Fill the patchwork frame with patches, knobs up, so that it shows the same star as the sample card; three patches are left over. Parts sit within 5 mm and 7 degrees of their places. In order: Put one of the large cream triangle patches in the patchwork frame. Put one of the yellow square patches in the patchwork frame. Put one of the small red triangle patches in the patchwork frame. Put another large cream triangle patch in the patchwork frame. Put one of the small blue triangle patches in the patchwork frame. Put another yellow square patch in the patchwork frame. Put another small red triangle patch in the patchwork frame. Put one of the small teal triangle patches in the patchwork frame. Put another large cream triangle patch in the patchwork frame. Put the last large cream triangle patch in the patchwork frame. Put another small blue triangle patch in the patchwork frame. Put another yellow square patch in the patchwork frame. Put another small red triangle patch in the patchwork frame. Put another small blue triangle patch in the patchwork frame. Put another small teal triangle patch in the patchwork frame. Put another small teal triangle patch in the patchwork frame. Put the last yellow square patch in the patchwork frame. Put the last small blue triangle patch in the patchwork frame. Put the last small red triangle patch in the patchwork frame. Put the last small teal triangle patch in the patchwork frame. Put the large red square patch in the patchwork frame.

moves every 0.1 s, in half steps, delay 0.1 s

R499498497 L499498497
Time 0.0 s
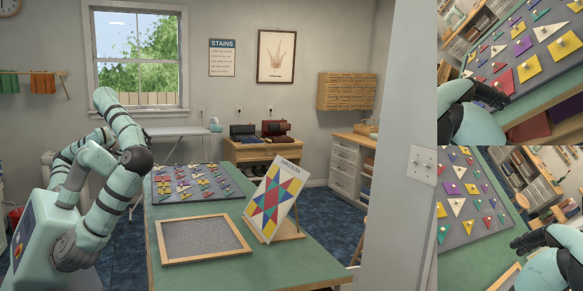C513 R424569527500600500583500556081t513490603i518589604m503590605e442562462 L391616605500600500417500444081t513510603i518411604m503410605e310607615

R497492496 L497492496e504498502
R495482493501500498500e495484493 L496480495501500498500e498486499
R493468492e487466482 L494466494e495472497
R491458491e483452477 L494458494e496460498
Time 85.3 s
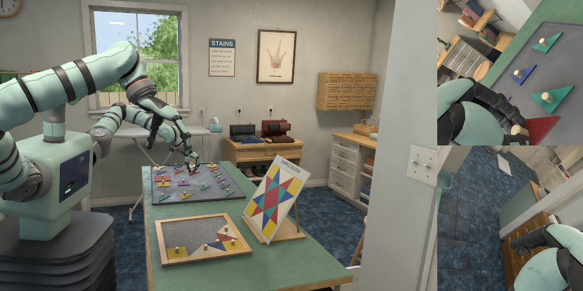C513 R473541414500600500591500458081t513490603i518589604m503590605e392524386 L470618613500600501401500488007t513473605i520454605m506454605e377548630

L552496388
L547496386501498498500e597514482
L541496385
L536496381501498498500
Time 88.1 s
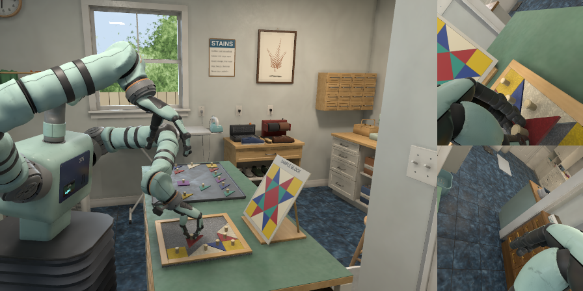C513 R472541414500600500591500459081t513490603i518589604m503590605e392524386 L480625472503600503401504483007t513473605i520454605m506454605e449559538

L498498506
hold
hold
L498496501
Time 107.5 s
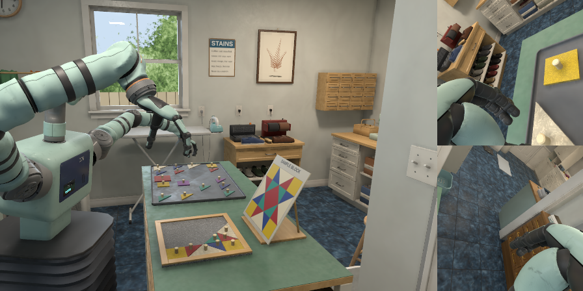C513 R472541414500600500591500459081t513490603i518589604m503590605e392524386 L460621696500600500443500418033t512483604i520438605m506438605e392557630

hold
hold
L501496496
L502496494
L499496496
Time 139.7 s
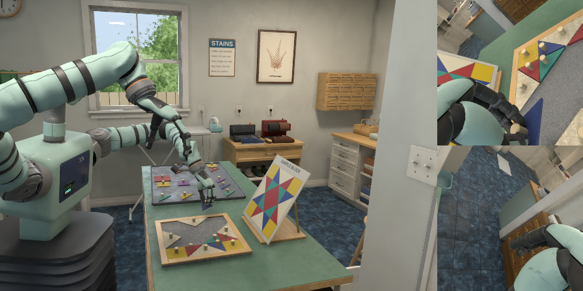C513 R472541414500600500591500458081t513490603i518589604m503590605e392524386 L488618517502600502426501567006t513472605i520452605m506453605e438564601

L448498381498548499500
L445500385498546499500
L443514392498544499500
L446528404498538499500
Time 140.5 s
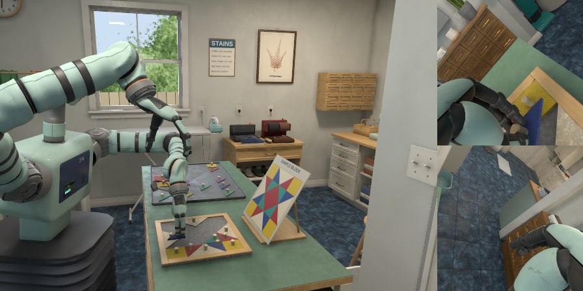C513 R472541413500600500591500458081t513490603i518589604m503590605e392524386 L469625477503600500471501596006t513472605i520452605m506453605e451574572

hold
hold
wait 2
L497498503
L496498505
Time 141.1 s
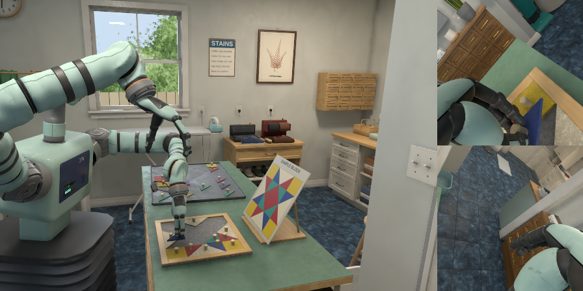C513 R472541414500600500591500458081t513490603i518589604m503590605e392524386 L469626477503600500472501596006t513472605i520452605m506453605e451574572

hold
hold
hold
L499512502498502499500
L499526504496504499500
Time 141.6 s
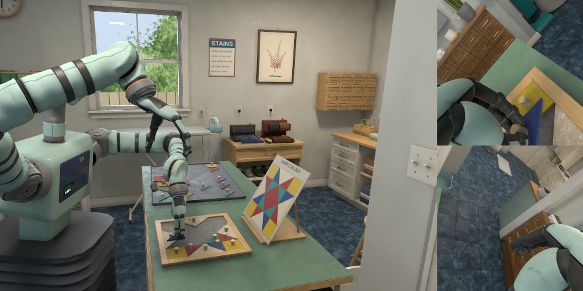C513 R472541414500600500591500459081t513490603i518589604m503590605e392524386 L469626477503600500472501596006t513472605i520452605m506453605e451574572

L499526504
L499520502
L496512501
L492504498
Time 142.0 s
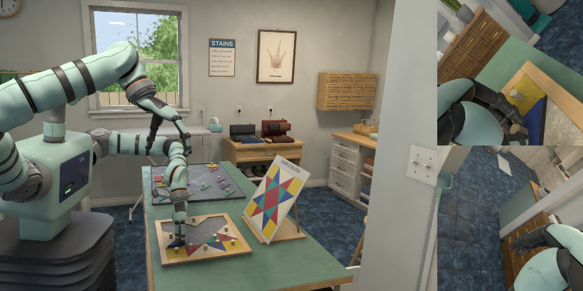C513 R472541414500600500591500459081t513490603i518589604m503590605e392524386 L470632478503600498473503596006t513472605i520452605m506453605e450579573

L493500496
L494498498
L496498501
hold
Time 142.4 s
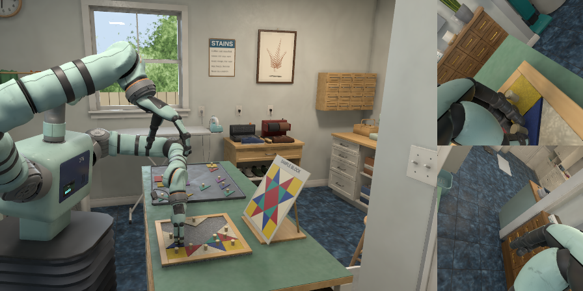C513 R472541414500600500591500459081t513490603i518589604m503590605e392524386 L469633477504600498473503596006t513472605i520452605m506453605e450580572

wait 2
Lt500499500
L498498501t500501500m500501500
Li500499500m500499500
L498496501t500502500i500498500m500498500
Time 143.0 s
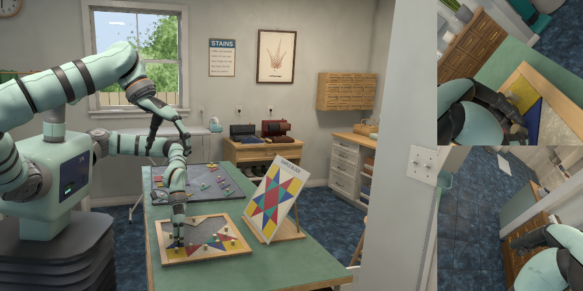C513 R472541414500600500591500459081t513490603i518589604m503590605e392524386 L469633477504600498473503596007t513472605i520452605m506453605e450580572

L498494501t500502500i500497500m500496500
Lt500503500i500496500m500496500
L499494502t500508500i500491500m500490500
L499490502t500510500i500488500m500488500
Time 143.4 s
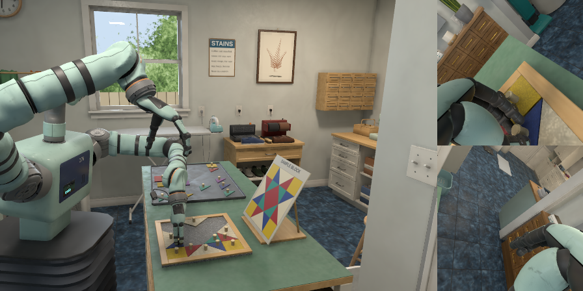C513 R472541414500600500591500459081t513490603i518589604m503590605e392524386 L469632477504600498473503596012t513474605i520450605m506450605e450580572

L498474501t500508500e502480501
L497460503m500494500e501470502
L504462516
L514468531500496500500
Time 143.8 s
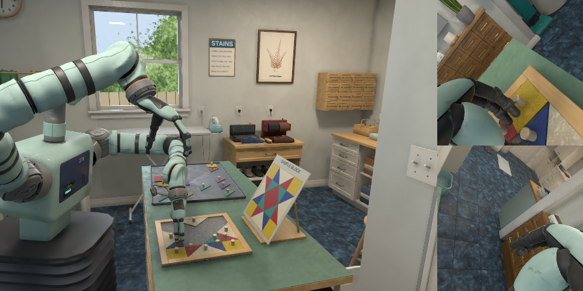C513 R472541414500600500591500459081t513490603i518589604m503590605e392524386 L469628477504600498473503596032t512483605i520438605m506439605e451576572

L529466558500492500500
L543464585500488500500
L548478603500486500500
L546492609500484500500
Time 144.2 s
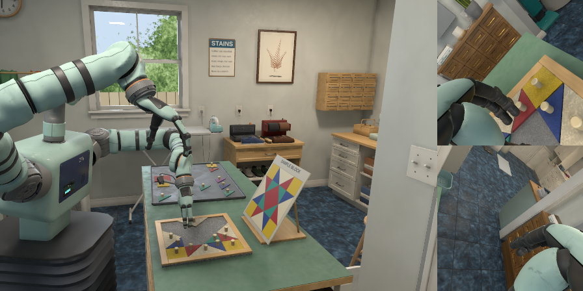C513 R472541413500600501591500459081t513490603i518589604m503590605e392524386 L474621486504600498469503595033t512484605i520438605m506438605e448571582

L541496611499482502500
L536498614501482502500
L528498616502482501500
L521498616502482501500
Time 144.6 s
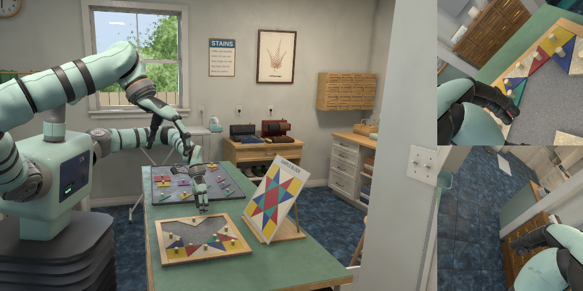C513 R472541414500600500591500459081t513490603i518589604m503590605e392524386 L484620510503600498457503590033t512484605i520438605m506438605e440570600

L512498618502480501500
L504496619502480501500
L492498618499480502500
L482498615499480502500e432474549
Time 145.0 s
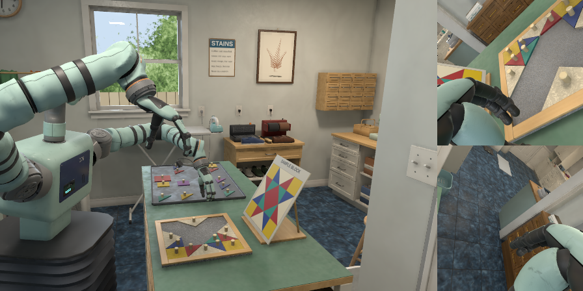C513 R472541414500600500591500459081t513490603i518589604m503590605e392524386 L489620540503600499443502582033t512484605i520438605m506438605e427568614

L472498615502480501500
L460496611502480501500
L449498608501480502500
L440498603501480502500
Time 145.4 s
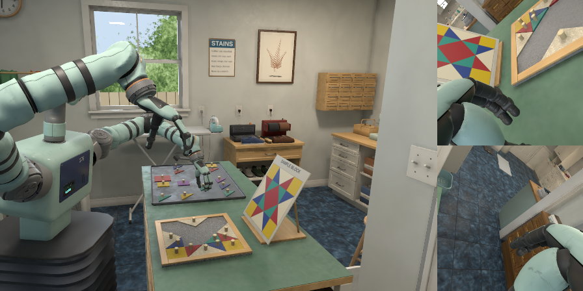C513 R472541414500600500591500459081t513490603i518589604m503590605e392524386 L483620566503600500431502572033t512484605i520438605m506438605e409561625

L431498597499480502500
L424498591499480502500
L417498587501482502500
L413498581501482502500
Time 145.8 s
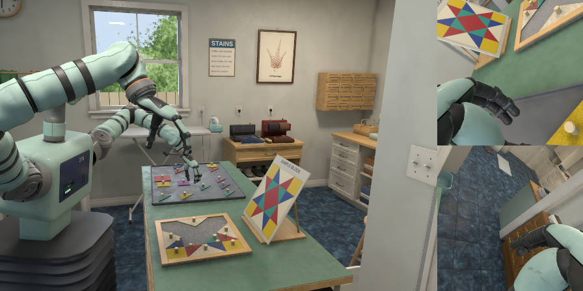C513 R472541414500600500591500459081t513490603i518589604m503590605e392524386 L468620588502600500420502560033t512484605i520438605m506438605e387550630

L408498576499482504500
L405498571499484504500e410470479
L404500567499486502500e408484478
L407502557499488502500e415492476
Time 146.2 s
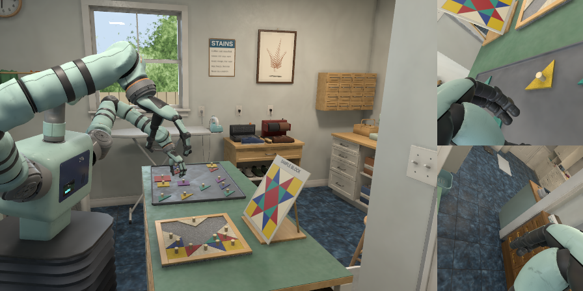C513 R472541414500600500591500459081t513490603i518589604m503590605e392524386 L448620605501600500413501549033t512484605i520438605m506438605e366540625

L426502541499490502500e438498478
L452502524499494502500e463502485
L478502511e485502494
hold
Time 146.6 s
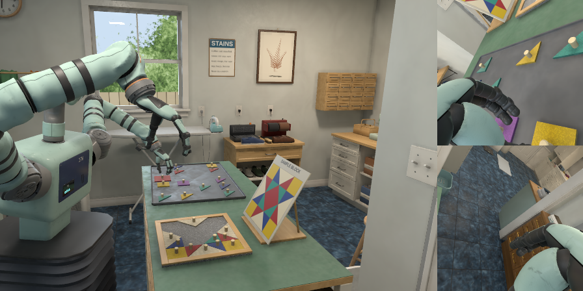C513 R472541414500600500591500458081t513490603i518589604m503590605e392524386 L433621615501600500409501542033t512484605i520438605m506438605e350539621

L498498499
hold
hold
hold
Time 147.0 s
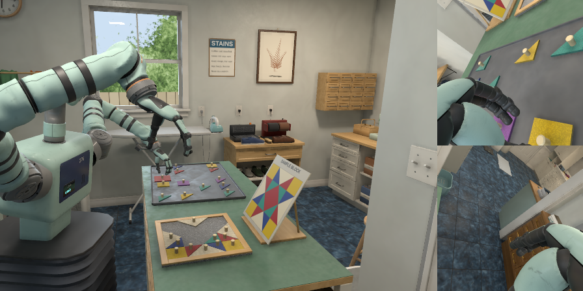C513 R473541414500600500591500459081t513490603i518589604m503590605e392524386 L432621616501600500409501542033t512484605i520438605m506438605e350539620

hold
L499496498
hold
hold
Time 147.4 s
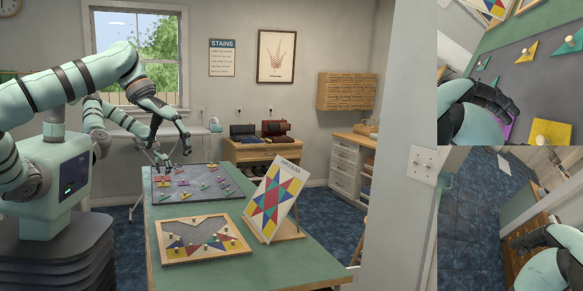C513 R472541414500600500591500459081t513490603i518589604m503590605e392524386 L432621615501600500409501542033t512484605i520438605m506438605e350539620

hold
L496520499t500493500i500504501m500505500
L496544501502498501500
L496546501i500504500m500505500
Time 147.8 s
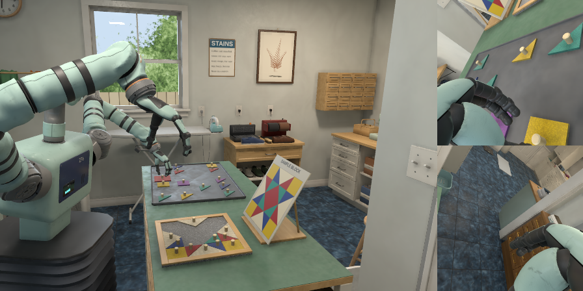C513 R472541414500600500591500459081t513490603i518589604m503590605e392524386 L432624615501600500409501542029t512481605i520439605m506440605e351540621

L496538499t500494500i500506500m500505500
L498526499i500507500m500505500
L498516499t500496500m500505500
Lt500495500i500506500m500505500
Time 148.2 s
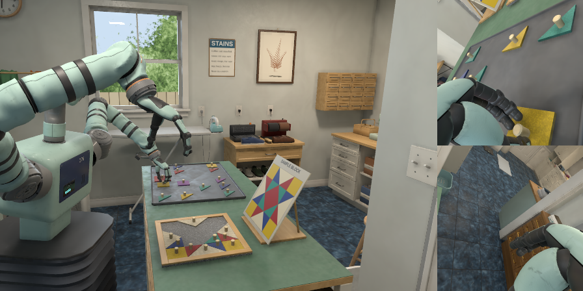C513 R473541414500600500591500459081t513490603i518589604m503590605e392524386 L432633616500600500409500541016t513475605i520446606m506446605e355542624

L498500499500500500500t500495500i500506500m500505500
Li500504500m500503500
Lt500498499i499502499
Lt500497499i499502499m500502499
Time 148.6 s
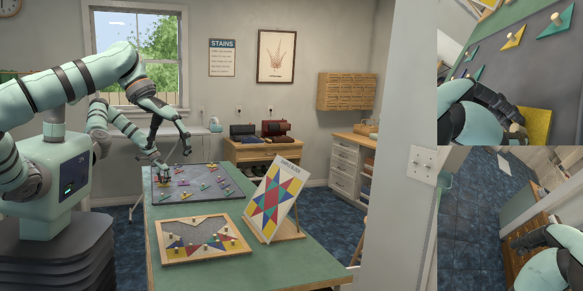C513 R472541414500600500591500459081t513490603i518589604m503590605e392524386 L432633616500600500409500541007t513470605i520451606m506451605e355543624

L496494499
L496478499i500502500
L498462499
L499448498
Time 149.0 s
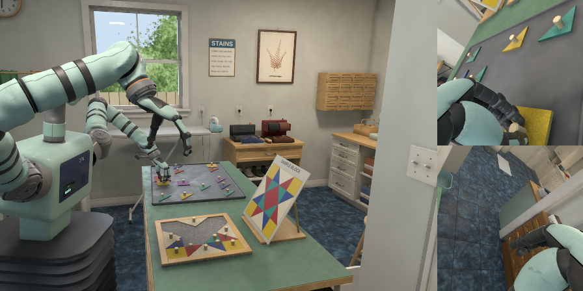C513 R473541414500600500591500458081t513490603i518589604m503590605e392524386 L431631616500600500409500541006t513470605i520452606m506451605e354542624

L499442498
L498462499
L498486499
hold
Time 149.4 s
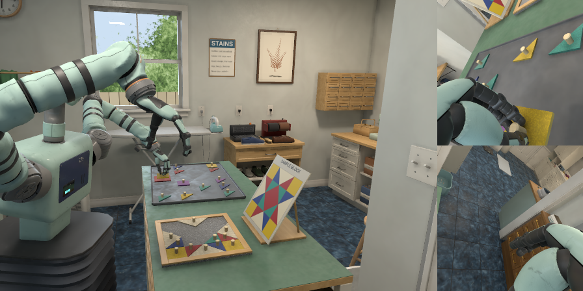C513 R472541414500600500591500458081t513490603i518589604m503590605e392524386 L431622615500600500409500541006t513470605i520452606m506451605e350539620

hold
L498498499
hold
L504494493500502500500
L519488485500508500500
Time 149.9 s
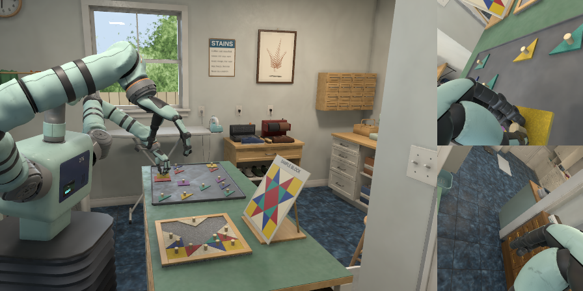C513 R472541414500600500591500459081t513490603i518589604m503590605e392524386 L431622616500600500409500541006t513470605i520452606m506451605e350539620

L540482468500516500500
L565480448498526499500
L580484431498534499500
L582490421499536498500
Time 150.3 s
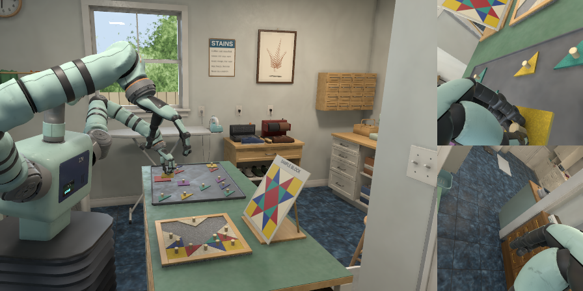C513 R472541414500600500591500458081t513490603i518589604m503590605e392524386 L438619610500600500413500549006t513470605i520452606m506451605e359540624

L577494412499538498500
L570496406499542498500
L561496401499544498500
L552496396499544498500
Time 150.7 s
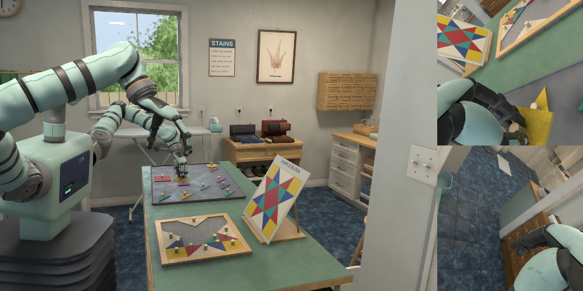C513 R473541414500600500591500459081t513490603i518589604m503590605e392524386 L457618592500600499431500572006t513470605i520452606m506451605e380548629

L543496392498544499500
L532496386498544499500
L521496383499544498500e599530468
L508496382499544498500
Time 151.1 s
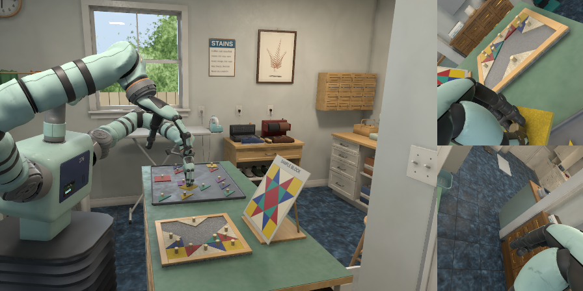C513 R473541414500600500591500458081t513490603i518589604m503590605e392524386 L469618565499600498464501593006t513470605i520452606m506451605e403557627

L494496382498544499500
L483498383498544501500
L474498385498542499500
L467498387496540499500e572518435
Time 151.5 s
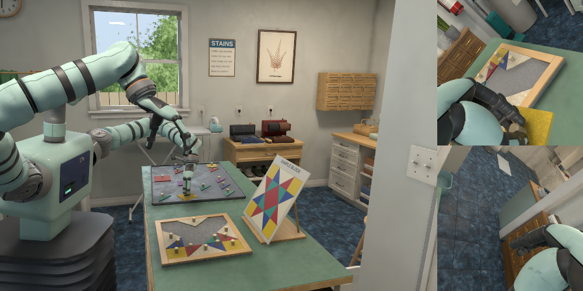C513 R472541414500600500591500458081t513490603i518589604m503590605e392524386 L469618539498600498498502600006t513470605i520452606m506451605e423563617

L461506394496536501500e565516433
L457522403498532501500
L460530422498526499500
L472528451498518499500
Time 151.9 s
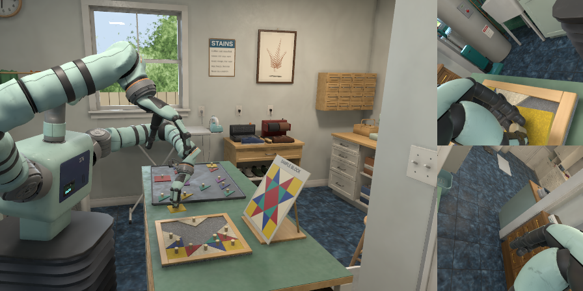C513 R472541414500600500591500458081t513490603i518589604m503590605e392524386 L461621515497600497526504597006t513470605i520452606m506451605e438567602

L484518475
L492506492500502500500
hold
hold
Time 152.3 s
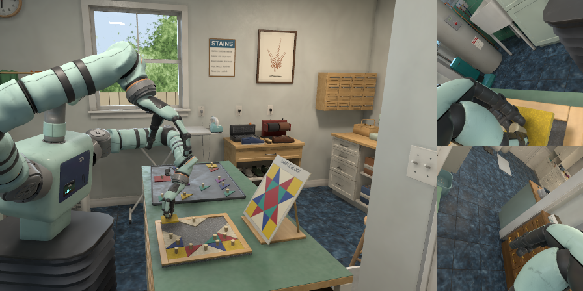C513 R473541414500600500591500459081t513490603i518589604m503590605e392524386 L457626508496600497534504594006t513470605i520452606m506451605e442571596

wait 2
L499498502
L499498504
L499498504
hold
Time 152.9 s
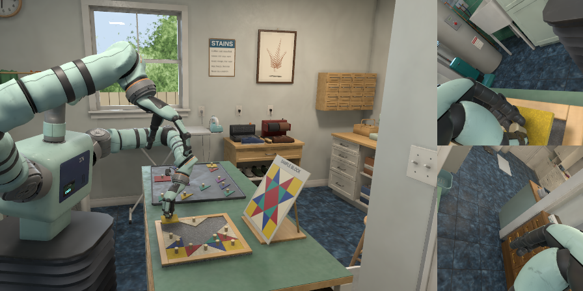C513 R472541414500600500591500458081t513490603i518589604m503590605e392524386 L457626508496600497534504594006t513470605i520452606m506451605e442571596

hold
L498512499
L498526499
L498528499
